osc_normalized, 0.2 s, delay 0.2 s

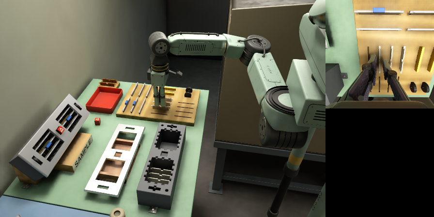R 639 -233 45, 0 0 -100, 0 -100 0, 14. Base. Camera 428 666 706, 18 -78 -61, -98 -21 -2

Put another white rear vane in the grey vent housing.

[0.002, 0.000, -0.064, 0.000, 0.000, 0.000, 0.77, 0.000, 0.000, 0.000]
